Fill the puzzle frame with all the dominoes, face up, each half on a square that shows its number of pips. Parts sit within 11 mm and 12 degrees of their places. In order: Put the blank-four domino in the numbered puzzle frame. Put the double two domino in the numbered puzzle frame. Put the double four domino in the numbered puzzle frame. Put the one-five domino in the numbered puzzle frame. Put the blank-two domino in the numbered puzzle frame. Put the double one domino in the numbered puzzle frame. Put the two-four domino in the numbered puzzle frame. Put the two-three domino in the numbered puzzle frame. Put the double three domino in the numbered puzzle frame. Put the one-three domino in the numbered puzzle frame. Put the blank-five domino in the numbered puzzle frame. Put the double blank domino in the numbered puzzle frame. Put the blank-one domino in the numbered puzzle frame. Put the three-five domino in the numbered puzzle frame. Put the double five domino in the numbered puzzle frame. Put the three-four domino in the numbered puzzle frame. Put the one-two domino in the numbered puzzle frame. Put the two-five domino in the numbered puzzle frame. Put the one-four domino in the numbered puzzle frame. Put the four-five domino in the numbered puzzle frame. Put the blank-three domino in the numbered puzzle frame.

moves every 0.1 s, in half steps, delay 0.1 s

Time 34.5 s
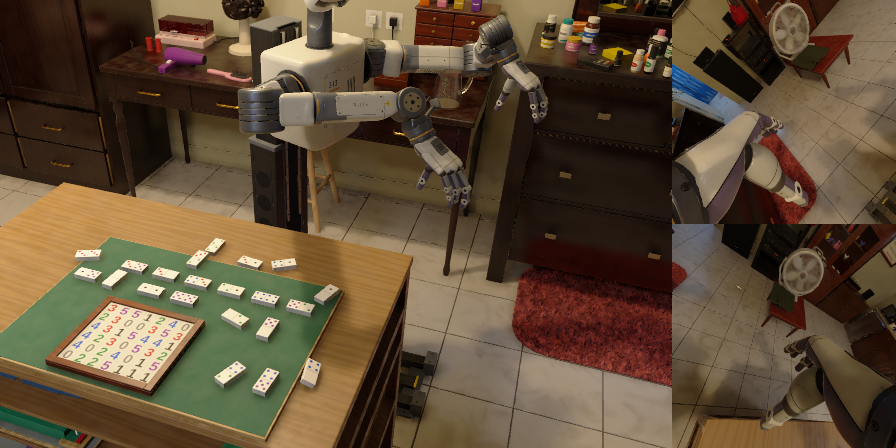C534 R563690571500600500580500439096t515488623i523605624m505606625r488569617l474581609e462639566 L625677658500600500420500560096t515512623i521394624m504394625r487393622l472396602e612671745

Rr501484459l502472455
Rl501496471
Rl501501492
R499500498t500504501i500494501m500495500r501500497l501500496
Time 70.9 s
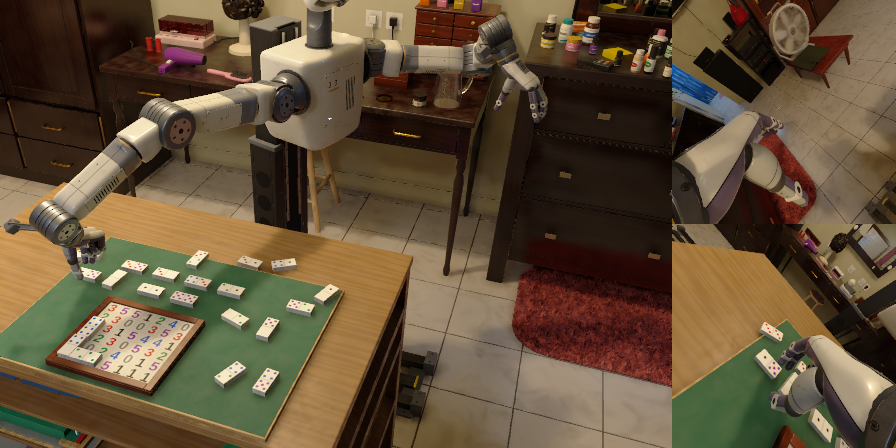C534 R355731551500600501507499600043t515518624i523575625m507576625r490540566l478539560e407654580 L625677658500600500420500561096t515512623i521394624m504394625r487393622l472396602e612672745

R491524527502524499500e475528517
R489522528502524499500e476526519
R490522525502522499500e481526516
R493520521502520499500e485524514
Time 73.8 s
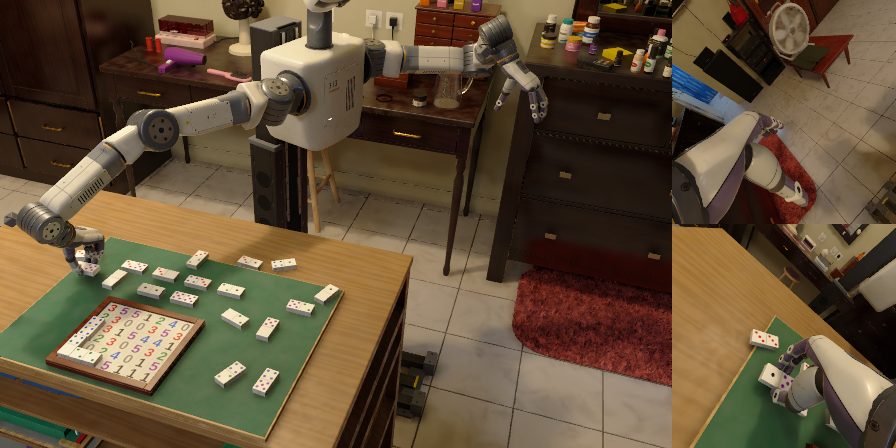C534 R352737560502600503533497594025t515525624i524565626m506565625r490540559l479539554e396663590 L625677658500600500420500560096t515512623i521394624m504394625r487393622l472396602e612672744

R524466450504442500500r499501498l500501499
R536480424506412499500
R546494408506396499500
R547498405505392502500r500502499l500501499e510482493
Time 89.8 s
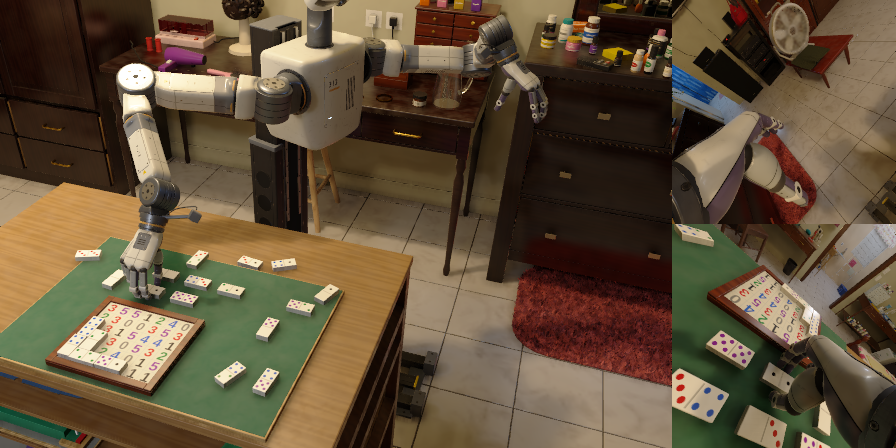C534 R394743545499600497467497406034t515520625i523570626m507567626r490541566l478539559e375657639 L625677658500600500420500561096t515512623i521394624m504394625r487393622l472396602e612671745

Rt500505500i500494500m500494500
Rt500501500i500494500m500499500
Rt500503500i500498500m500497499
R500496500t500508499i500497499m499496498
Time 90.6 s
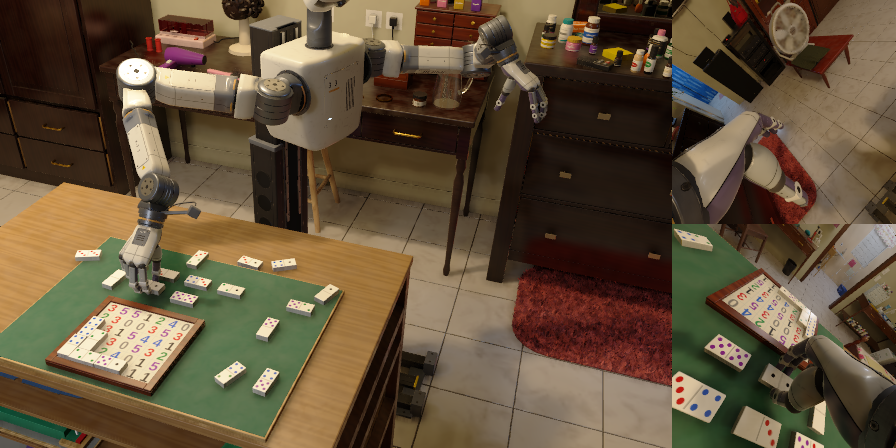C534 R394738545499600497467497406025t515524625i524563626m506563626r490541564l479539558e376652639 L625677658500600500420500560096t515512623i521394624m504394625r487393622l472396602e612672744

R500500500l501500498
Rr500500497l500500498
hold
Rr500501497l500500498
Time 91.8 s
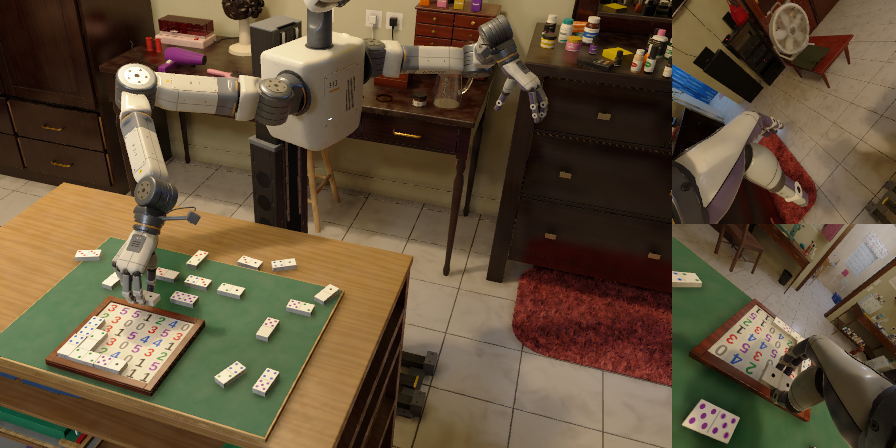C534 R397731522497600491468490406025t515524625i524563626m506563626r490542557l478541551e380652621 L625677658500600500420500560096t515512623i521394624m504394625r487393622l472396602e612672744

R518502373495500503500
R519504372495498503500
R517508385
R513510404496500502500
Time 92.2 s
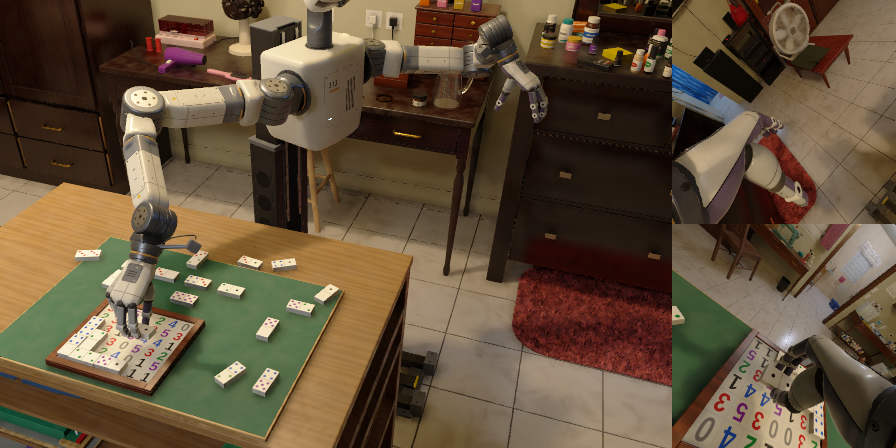C534 R401731495495599488469487406025t515524625i524563626m506563626r490542556l478541551e389658599 L625677658500600500420500560096t515512623i521394624m504394625r487393622l472396602e612672744

R510512430496500502500
R506512457
R500510478
hold
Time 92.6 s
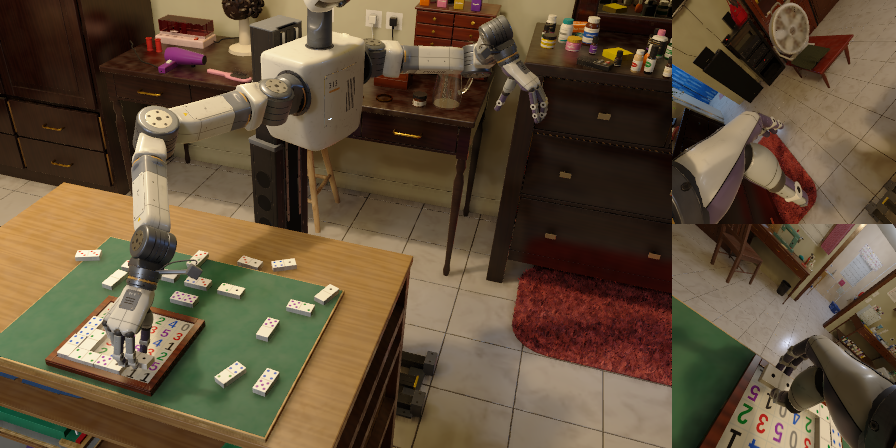C534 R403733480495599487469486406025t515524625i524563626m506563626r490542556l478541551e399663587 L625677658500600500420500560096t515512623i521394624m504394625r487393622l472396602e612672744

hold
R500500500
hold
R499504498
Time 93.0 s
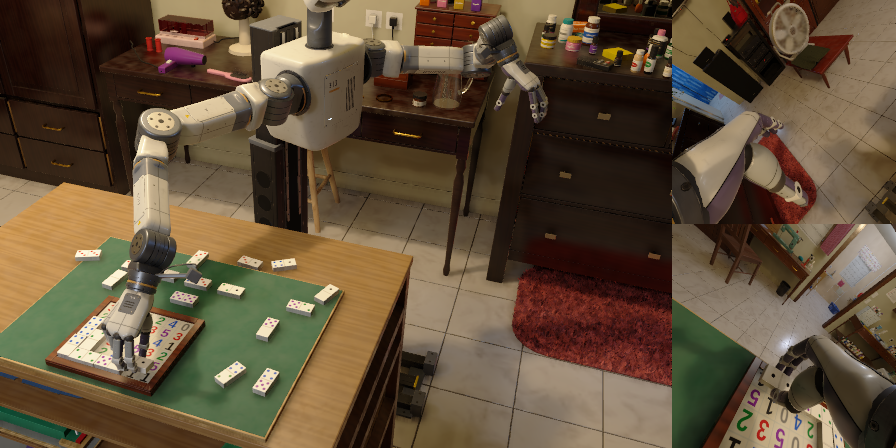C534 R403734478494599486469485406025t515524625i524563626m506563626r490542556l478541551e400664586 L625677658500600500420500560096t515512623i521394624m504394625r487393622l472396602e612672744

R497508499
R497516499
R497524499
R499524498
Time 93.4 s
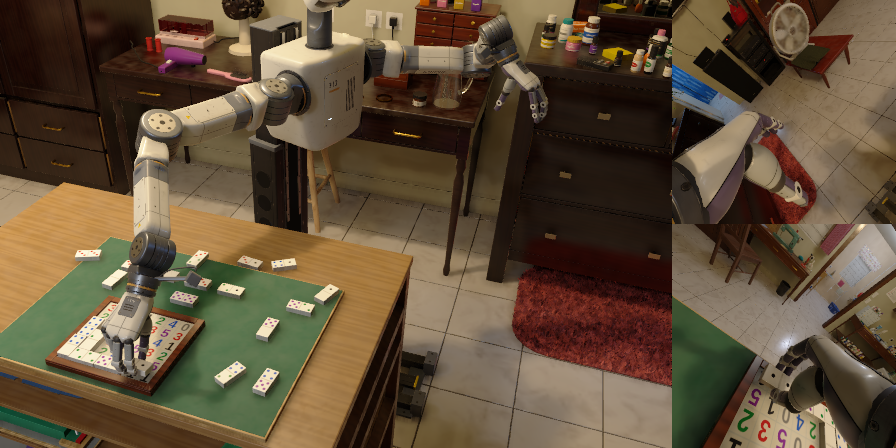C534 R403736478494599486469485406025t515524625i524563626m506563626r490542556l478541551e400664585 L625677658500600500420500560096t515512623i521394624m504394625r487393622l472396602e612672744

R499514498
R499506498
hold
R498500501502500499500
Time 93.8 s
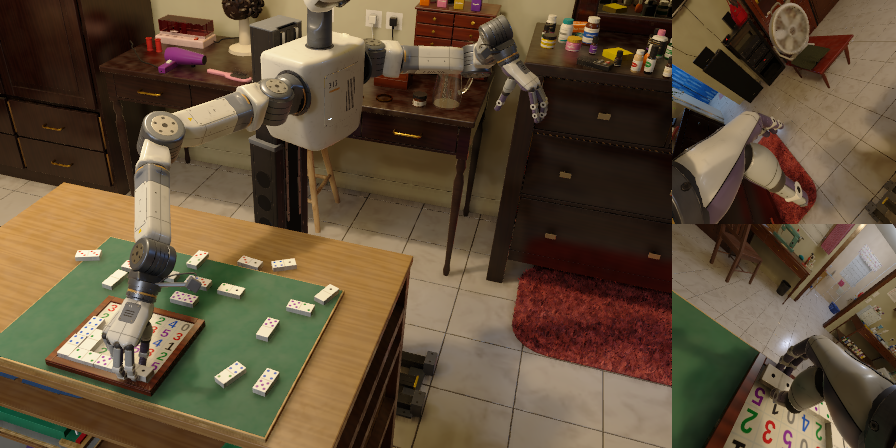C534 R403739478494599486469485406025t515524625i524563626m506563626r490542556l478541551e401665584 L625677658500600500420500560096t515512623i521394624m504394625r487393622l472396602e612672744

hold
hold
hold
Rt500507499i499497499m500497499
Rt501500500i500499500m500499500
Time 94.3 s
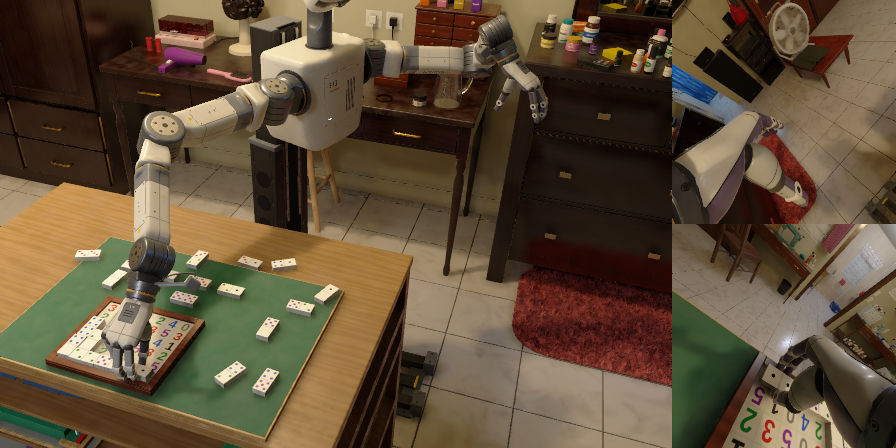C534 R403739478495599487469486406025t515524625i524563626m506563626r490542556l478541551e401665584 L625677658500600500420500560096t515512623i521394624m504394625r487393622l472396602e612672744

Rt500498500i500502500m500502500
R500498500t500496500i500504500m500504500
R500486500t500491499i500513499m500513499r500499502l500499501
R502472499500498500500t500493500i500511500r500499504l500499504
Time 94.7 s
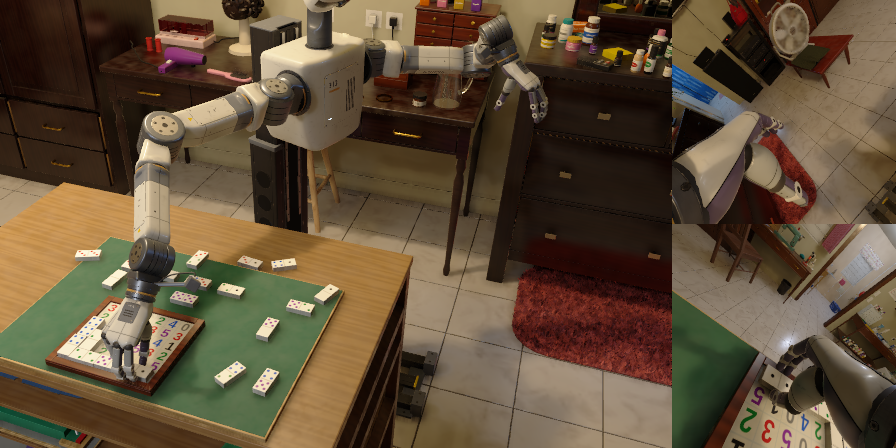C534 R403739478495599487469486406031t515520625i523567626m506566626r490542556l478541551e401665584 L625677658500600500420500560096t515512623i521394624m504394625r487393622l472396602e612672744

R513468500500490500500t500499500i500507500m500507500l500499503
R532470502504478498500i500501500r500499506l501499505
R563478502508456498500l501499504
R590484502511434499500r500499504l501499504
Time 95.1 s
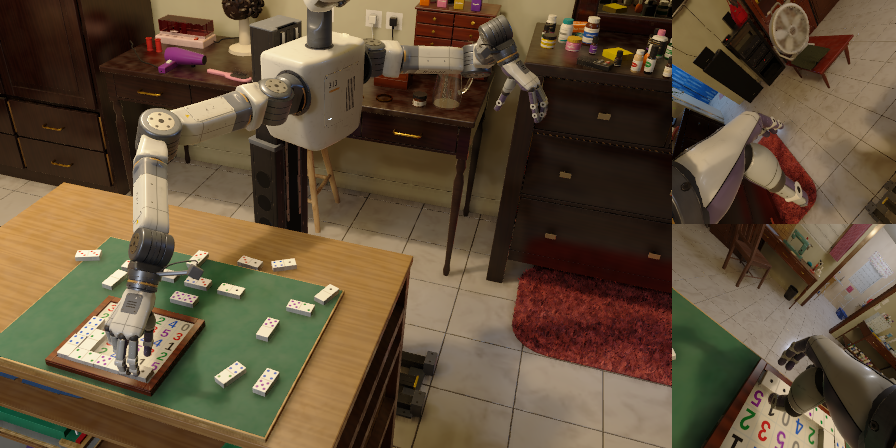C534 R407732478497599488480488403044t515517625i523576625m506576626r490541563l478539556e400664586 L625677658500600500420500560096t515512623i521394624m504394625r487393622l472396602e612672744

R606492503511424499500t500501500l500500502
R612496505509420500500r500500502
R612502505507420501500
R609508504505422502500
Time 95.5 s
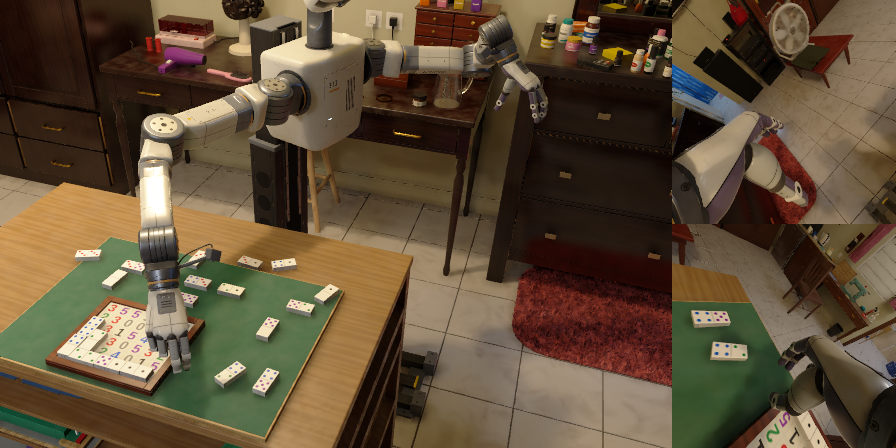C534 R429731479501600495532495406043t515518625i523575625m506576626r490540566l479539559e402666583 L625677658500600500420500560096t515512623i521394624m504394625r487393622l472396602e612672744

R593524503503434501500
R575538503502446499500
R546534504500464500500
R528522502500478500500
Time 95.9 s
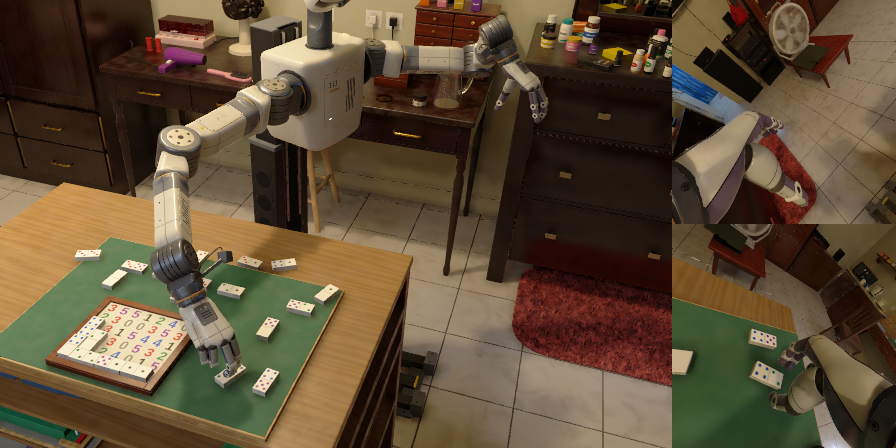C534 R447736480502600498570497428043t515518625i523575625m506576626r490540566l479539559e413669575 L626677658500600500420500560096t515512623i521394624m504394625r487393622l472396602e612672744

R510510502
hold
hold
R500500500
R500502500t500506500i500495500m500494500
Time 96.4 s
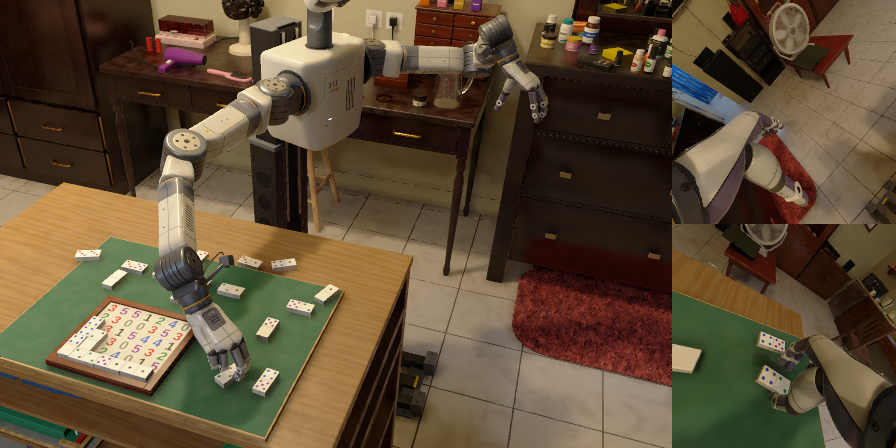C534 R449738480502600498574497433043t515518625i523575625m506576626r490540566l479539559e416670573 L625677658500600500420500561096t515512623i521394624m504394625r487393622l472396602e612672744

R500514500
R500524500t500505500i500495500m500494500
R499522498t500505500i500495500m500494500
R501512497t500505500i500495500m500494500
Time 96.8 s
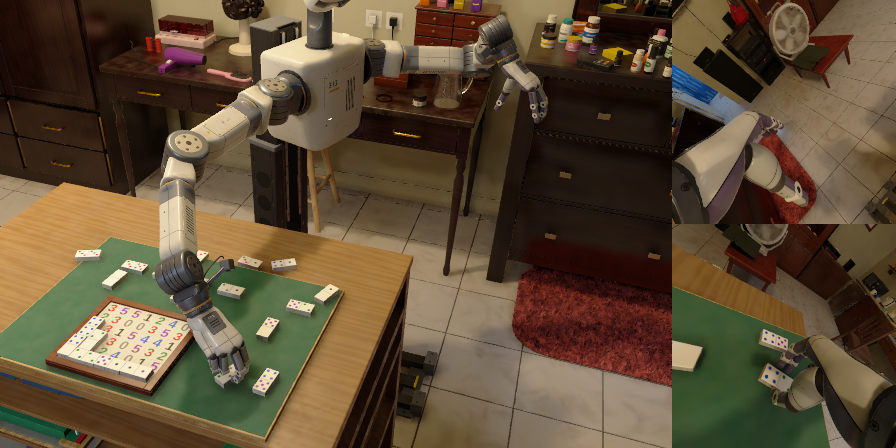C534 R449741480502600498574497433031t515524625i523570625m506569626r490540566l479539559e417671573 L625677658500600500420500560096t515512623i521394624m504394625r487393622l472396602e612672744

R500506500t500505500i500495500m500494500
Rt500500499i500495500m500500499
Rt500505499i500499500m500497499r500500499
R500500500t501510498i500497499m500495498r500500498l500500499
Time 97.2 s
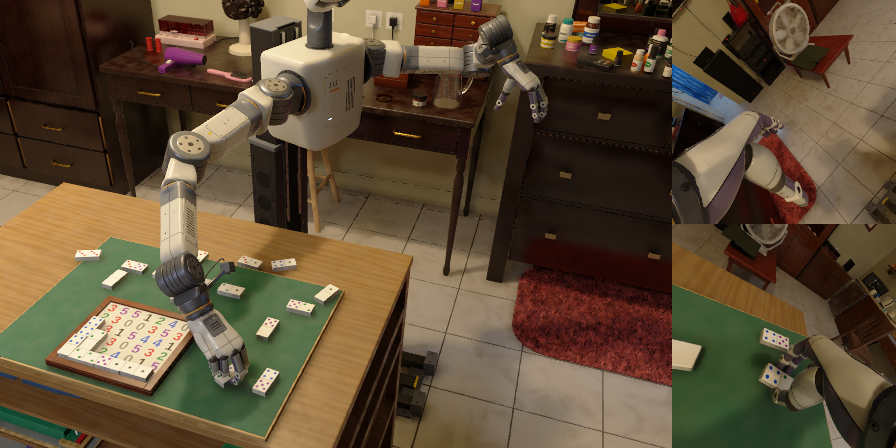C534 R449742480502600497574496433027t515525625i524566626m506567626r490540566l479539559e417672572 L625677658500600500420500560096t515512623i521394624m504394625r487393622l472396602e612672744

R500484500t501514497i499496498m500493498r500500497l501500497
R500470500i499495498r500500497
R498474501t501513497i499494499m500492498r500500497l501501497
R500488500r500500497
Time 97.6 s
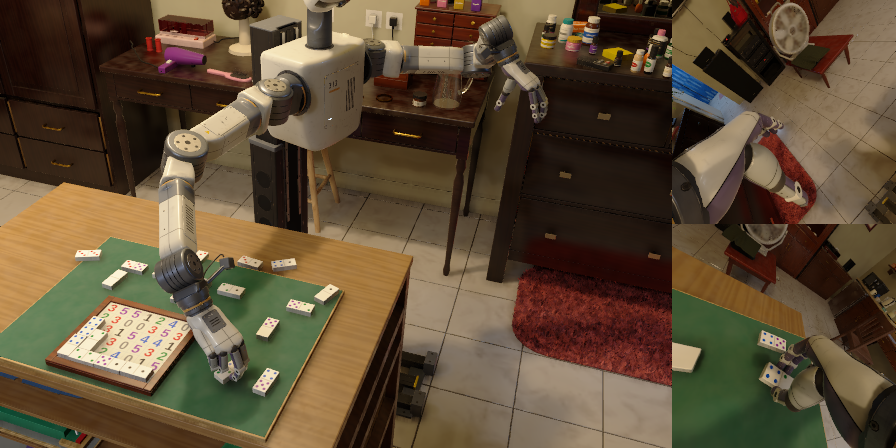C534 R449739480502600498574497433025t515527625i523566625m506566626r491540563l479539557e416671573 L625677658500600500420500560096t515512623i521394624m504394625r487393622l472396602e612672744

Rm500492497r499500497l500500498
Ri499494498r499500497l500500498
hold
R500498500m499493497r500501497l500501498
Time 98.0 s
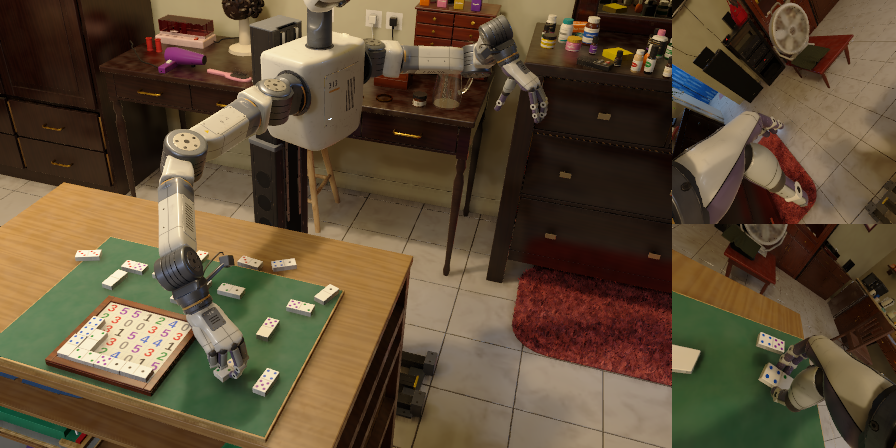C534 R449738480502600498574497433024t515526625i523566625m507565626r490540559l479540554e416670573 L625677658500600500420500560096t515512623i521394624m504394625r487393622l472396602e612672744

R492486502500504500500
R478462506500512500500
R449456514500526500500r500501499l500501499
R414468525497546499500
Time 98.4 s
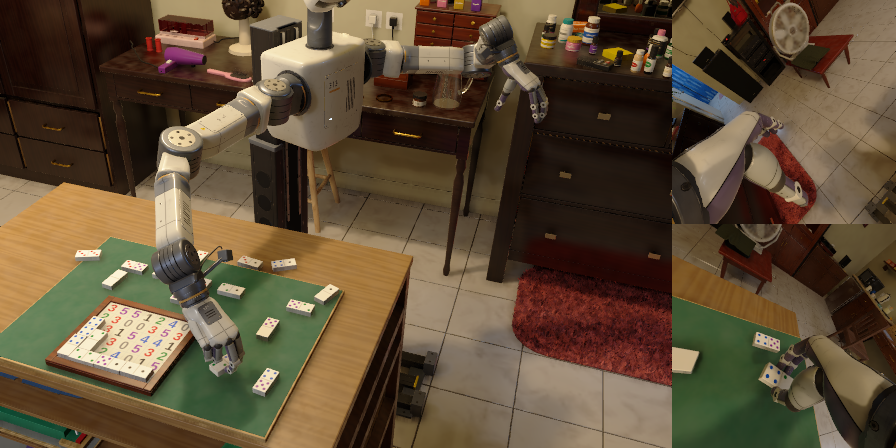C534 R446734481502600498570497428024t515526625i523566625m506565626r490541557l478541552e413669575 L626678658500600500420500560096t515512623i521394624m504394625r487393622l472396602e612672744

R388486531498558501500
R378492533500564500500r500501499l500500499
R382496532500564500500
R383498533498564501500
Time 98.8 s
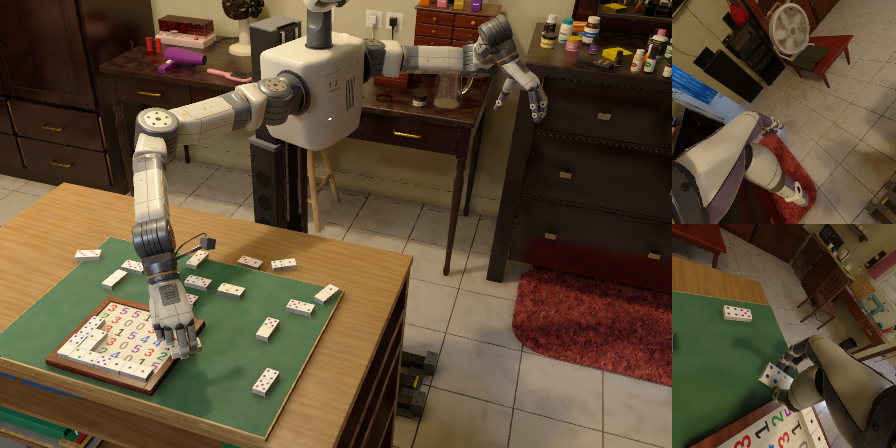C534 R423730487501600496536496407024t515526625i523566625m506565626r490542556l478542551e399664587 L625677658500600500420500561096t515512623i521394624m504394625r487393622l472396602e612672744

R383502533498564501500
R381506534500566500500e480462532
R392510529500560500500e488474521
R411512524500548500500
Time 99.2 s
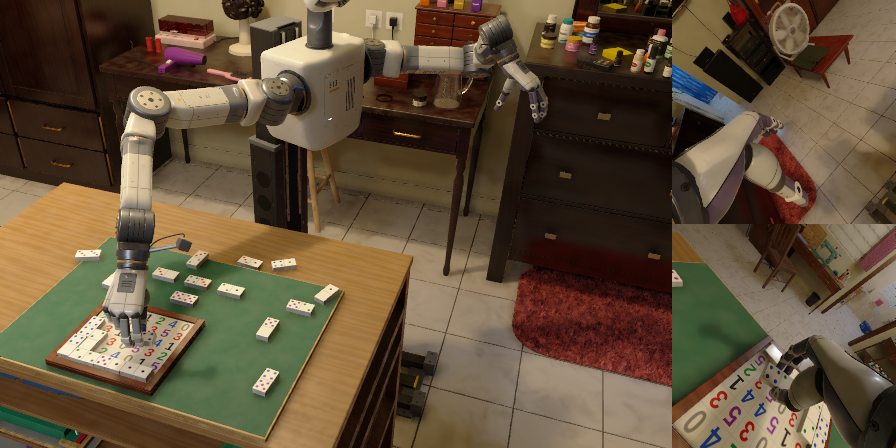C534 R399731494498600496491496401024t515526625i523566625m506565626r490542556l478542551e392655596 L625677658500600500420500560096t515512623i521394624m504394625r487393622l472396602e612672744

R435516517501536502500
R461516511501522502500
R480514505500512500500
R492514502
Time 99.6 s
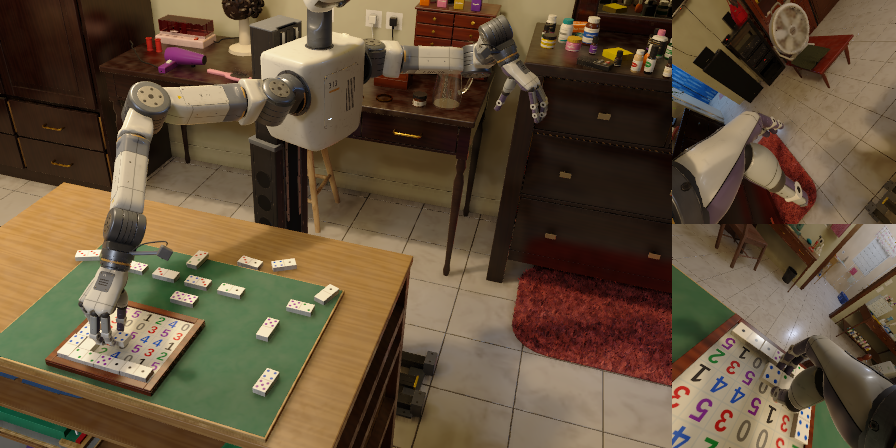C534 R387734497497600496469495405024t515526625i523566625m506565626r490542556l478542551e391652598 L625677658500600500420500560096t515512623i521394624m504394625r487393622l472396602e612672744

R498518501
R498524501
R496522502501500502500
R496514502
